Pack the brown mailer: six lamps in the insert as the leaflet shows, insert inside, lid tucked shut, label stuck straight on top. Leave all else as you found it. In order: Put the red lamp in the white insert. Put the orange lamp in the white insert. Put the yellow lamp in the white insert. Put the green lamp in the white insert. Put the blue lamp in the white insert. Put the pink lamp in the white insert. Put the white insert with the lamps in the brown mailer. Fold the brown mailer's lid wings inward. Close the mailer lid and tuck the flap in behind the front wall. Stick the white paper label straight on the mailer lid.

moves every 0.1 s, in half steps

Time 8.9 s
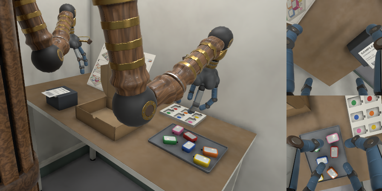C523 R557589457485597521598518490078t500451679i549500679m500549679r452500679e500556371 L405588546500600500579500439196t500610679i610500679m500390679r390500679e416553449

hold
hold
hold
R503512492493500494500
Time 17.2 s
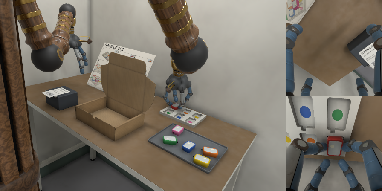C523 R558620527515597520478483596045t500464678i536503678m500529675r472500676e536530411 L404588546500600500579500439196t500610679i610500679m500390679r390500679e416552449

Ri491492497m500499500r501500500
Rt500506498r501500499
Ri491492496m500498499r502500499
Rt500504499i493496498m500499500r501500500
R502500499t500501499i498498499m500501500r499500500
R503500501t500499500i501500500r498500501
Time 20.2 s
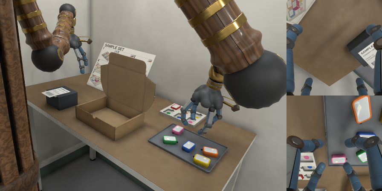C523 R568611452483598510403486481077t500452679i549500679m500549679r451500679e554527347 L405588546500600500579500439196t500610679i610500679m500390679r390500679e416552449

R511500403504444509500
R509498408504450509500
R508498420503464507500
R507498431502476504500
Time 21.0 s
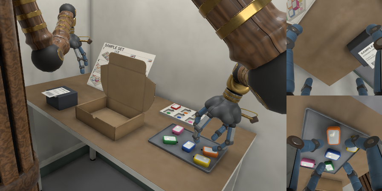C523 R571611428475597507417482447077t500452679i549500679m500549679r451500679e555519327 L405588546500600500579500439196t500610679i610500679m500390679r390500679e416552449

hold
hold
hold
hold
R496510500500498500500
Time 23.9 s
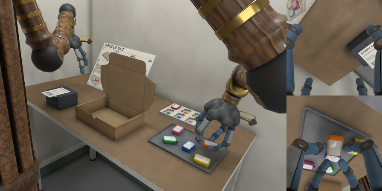C523 R571614428475597506418482446044t500465678i536503678m500528675r473500675e555519329 L405588546500600500579500439196t500610679i610500679m500390679r390500679e416552449

Ri494493498
R497494508500502500500t500504499i494493498m500502501r498500501
R498490521497508499500i495493498r498500501
R496488541496520495500t500503499m500503501r497500501
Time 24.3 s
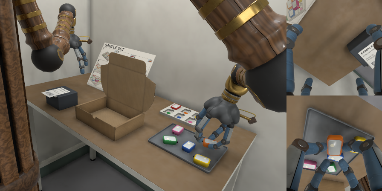C523 R571613432475597506415482450047t500464678i537502678m500530676r471500676e556520331 L405588546500600500579500439196t500610679i610500679m500390679r390500679e416552449

R495484563493536494500t500503499i497495499m500503501r497500501
R498484578492548493500t500502499i497496499m500504501r496500501
R497488582492554493500
R496490583494558492500t500504498i495496498m500501500r499500500
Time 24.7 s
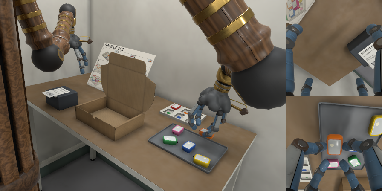C523 R571611447481598507403483480051t500463679i538501678m500533677r467500677e556524342 L405588546500600500579500439196t500610679i610500679m500390679r390500679e416552449

R496494585494560492500t500507498i492496497m500496499r504500499
R498496584496560491500t500508497i490496496m500494498r506500498
R496496585498560490500i489495496m500494498r506500498
R496498585499560492500t500506498i491495497m500498499r502500499
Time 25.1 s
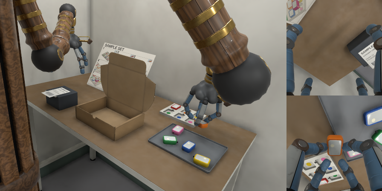C523 R571610466491599510404488526044t500465678i537502678m500529675r472500675e552530358 L405588546500600500579500439196t500610679i610500679m500390679r390500679e416552449

R496498585501560493500t500504499i493495498m500502501r498500501
R498498584503562492500t500502499i496495499m500504502r496500502e486510572
R498500584505562491500t500502499i497495499m500506502r495500502
R498500584506560493500t500501499i498496499m500505501r495500501
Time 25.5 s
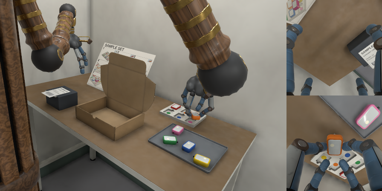C523 R571610487501599512430492571049t500464679i538501678m500532677r469500677e549532374 L405588546500600500579500439196t500610679i610500679m500390679r390500679e416552449

R496500585506560493500i499497499m500505501r495500501
R496502583507558492500t500503499i496497499m500501500r499500500
R497508582510556493500t500505498i491497497m500496498r504500498
R499510577511546495500t500507497i488497496m500492497r508500497
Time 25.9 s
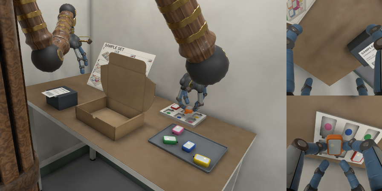C523 R571612506510598514467490594050t500464678i538501678m500533676r468500676e545532391 L405588546500600500579500439196t500610679i610500679m500390679r390500679e416552449

R500512568509534496500
R500510553505520496500t500507498
R500506535503508497500t500507498i490494497
R500502520t500506498i491493497
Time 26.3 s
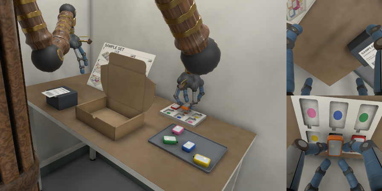C523 R571614516514598515479488597043t500465678i536503678m500528675r473500674e543529403 L404588547500600500579500439196t500610679i610500679m500390679r390500679e416552449

Rt500504498i493493497m500502501r498500501
R499498498502500499500t500503499i496494498m500504502r496500502
Rt500502500i497494499m500506503r494500503
R499498498t500502499i498495499m500505502r495500502
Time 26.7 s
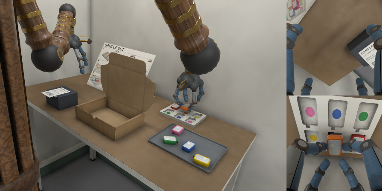C523 R571614517514598516479487597048t500464679i537502678m500531676r470500676e542529404 L404588546500600500579500439196t500610679i610500679m500390679r390500679e416552449

Rt500502499i498496499m500504501r496500501
Rt500502499i498497499m500503501r497500501
R501498497t500503499i496498499m500501500r499500500
Rt500505498i491497497m500496498r504500498
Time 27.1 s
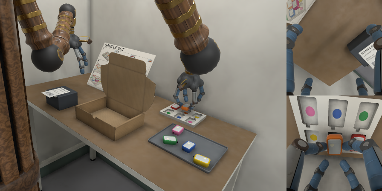C523 R571615517514598516479487597052t500463679i539501679m500535677r466500677e542529404 L404588546500600500579500439196t500610679i610500679m500390679r390500679e416552449

Rt500507497i489497496m500493497r507500497
Ri489497496
Rt500507498m500496499r504500499
Ri491494497
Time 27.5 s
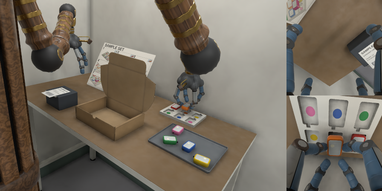C523 R571615517514598516479487597044t500465678i536503678m500528675r473500675e542529404 L404588546500600500579500439196t500610679i610500679m500390679r390500679e416552449

R500500500502502499500t500505498i492494497m500500501r500500501
R502506499503504501500t500504498i495494498m500503501r497500501
R502510499503504501500t500502499i496494499m500505502r495500502
R502512499504506500500t500502500i498495500m500505502r494500502e501498506
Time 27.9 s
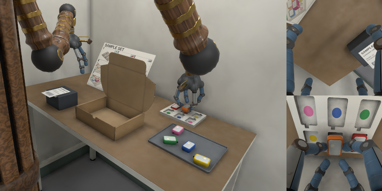C523 R572616517514598517482486597047t500464678i537502678m500531676r470500676e542529404 L404588546500600500579500439196t500610679i610500679m500390679r390500679e416552449

R500512500504506500500t500501500i498496500m500505502r495500502
R502508499502504499500i498497499
R499506498m500503501r498500501
R499506498t500501499i498498499r498500500
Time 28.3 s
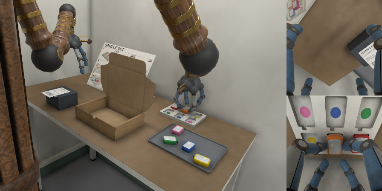C523 R572619517515597518485484598052t500463679i539501679m500535678r466500678e542529404 L404588546500600500579500439196t500610679i610500679m500390679r390500679e416552449

R499506498m500502500
R499506498i498498499r498500500
Rt500504499i494497498m500497499r503500499
Rt500507498i490497497m500492498r508500498
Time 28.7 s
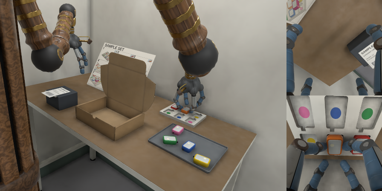C523 R572620517515597518484484598052t500463679i538501678m500535678r466500677e541529404 L404588546500600500579500439196t500610679i610500679m500390679r390500679e416552449

Rt500509497i488497495m500490496r510500496
Rt500507497i489496496m500493497r507500497
Rt500503499i495496498m500501500r499500500
R500498500t500501500i499498500
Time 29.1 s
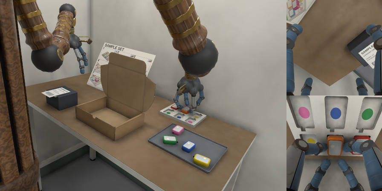C523 R572620517515597518484484598044t500465678i537503678m500528675r472500675e541530404 L404588546500600500579500439196t500610679i610500679m500390679r390500679e416552449

R501498502t500499500i501499500m500504502r496500502
R501498502t500498500i502499500m500504501r496500501
R501498502t500499500i500499500m500502501r498500501
R503498501t500499500i500499500m500502500r498500500
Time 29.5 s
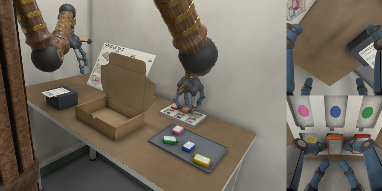C523 R572620518515597518484485598050t500463679i539503678m500532677r468500676e541529405 L404588546500600500579500439196t500610679i610500679m500390679r390500679e416552449

R503496501t500497500i502500500m500503500r497500500
Rt500492500i507499500m500509501r490500501
R500492500t500492500i508498500m500510502r489500502
R499484498t500495500i504498500m500509502r491500502
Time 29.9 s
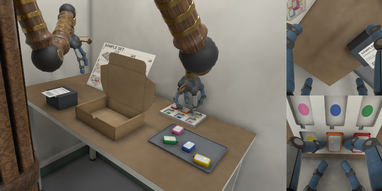C523 R573619519515597518484484598066t500455679i546501679m500541678r459500678e542529406 L405588546500600500579500439196t500610679i610500679m500390679r390500679e416552449

R498476495m500506501r494500501
R495470478500494500500r496500501
R493466459498486501500m500502500
R492474433496474502500
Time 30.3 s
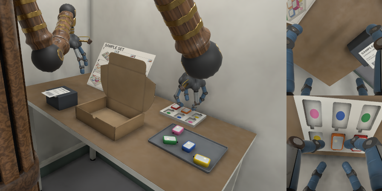C523 R572613514514597518479485597071t500455679i546501678m500545679r455500679e543531399 L404588547500600500579500439196t500610679i610500679m500390679r390500679e416552449

R491486412495462502500e511520421
R488496400493454503500e509518413
R488498396493450503500e503516413
R487500396494448505500e499512415
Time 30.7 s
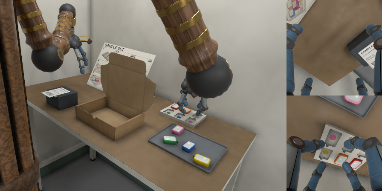C523 R569611491506598518445488583071t500455679i546500678m500545679r455500679e543536379 L405588546500600500579500439196t500610679i610500679m500390679r390500679e416552449

R487498396495446504500e502506416
R487500396495446504500
R486500395495446504500
R486500395497446503500
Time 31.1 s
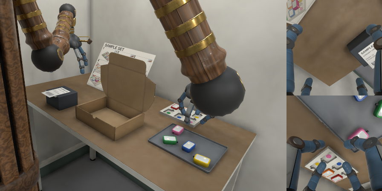C523 R567611471498598517420488558071t500455679i546500678m500545679r455500679e542538358 L405588546500600500579500439196t500610679i610500679m500390679r390500679e416552449

R487500396498446505500
R488498396501446506500
R488498396501446506500
R486498395502448505500
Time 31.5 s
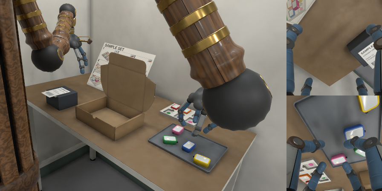C523 R564611446488598516402485516071t500455679i546500678m500545679r455500679e543533337 L405588546500600500579500439196t500610679i610500679m500390679r390500679e416552449

R487498396504448505500
R487500398504450505500
R488500405502456505500
R490498419502470505500
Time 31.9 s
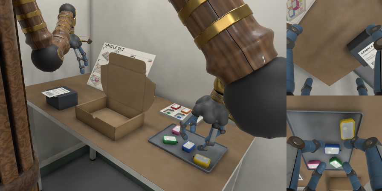C523 R561611425480597514403483482071t500455679i546500678m500545679r455500679e544524319 L405588546500600500579500439196t500610679i610500679m500390679r390500679e416552449

R490498434502482504500
R492498453501490502500e504474465
R495498469e513476479
Re510486493
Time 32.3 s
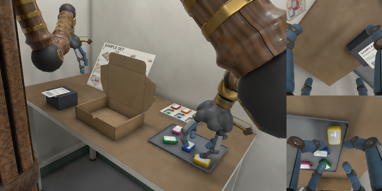C523 R560611416479597514405482476071t500455679i546500678m500545679r455500679e544519310 L405588546500600500579500439196t500610679i610500679m500390679r390500679e416552449

R498498496
hold
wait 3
R496498500
hold
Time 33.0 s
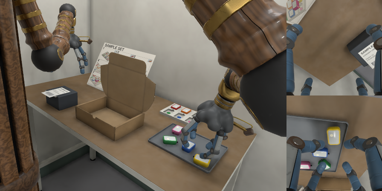C523 R560611416478597514405482476071t500455679i546500678m500545679r455500679e545518309 L405588546500600500579500439196t500610679i610500679m500390679r390500679e416552449

hold
hold
R498508501500498500500
R496520502500496500500
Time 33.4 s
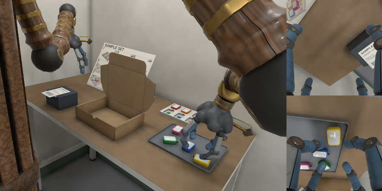C523 R560612416478597513405482475071t500455679i546500678m500545679r455500679e545518310 L405588546500600500579500439196t500610679i610500679m500390679r390500679e416552449

R496532502500494500500
R498536501500494500500
R498530501500496500500
R499520503
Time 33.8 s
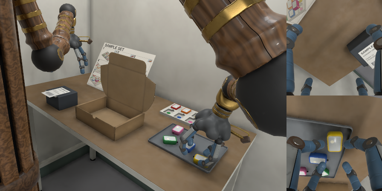C523 R560620416477596512406481471071t500455679i546500678m500545679r455500679e545520313 L405588546500600500579500439196t500610679i610500679m500390679r390500679e416552449

R503510507
R505504511
R502502510
R501502506
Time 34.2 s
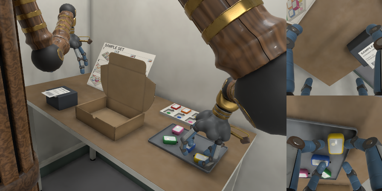C523 R561621419477597512406481471071t500455679i546500678m500545679r455500679e546521315 L405588546500600500579500439196t500610679i610500679m500390679r390500679e416552449

hold
R498498501
Rt500502500i498500500m500498500r502499500
Rt500504500i496500500m500496500r505499500
Rt500504500m500496500r505500500
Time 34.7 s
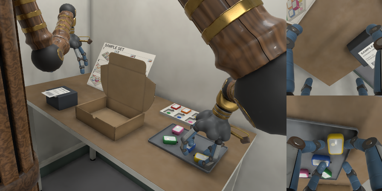C523 R561621419477597513406481471069t500456679i545500678m500544679r455500679e546521316 L405588546500600500579500439196t500610679i610500679m500390679r390500679e416552449

Rt500504500i496500500m500496500r505500500
Rt500504500i496500500m500496500r505500500
Rt500504500i496500500m500496500r505500500
Rt500501500i499500500m500499500r502500500
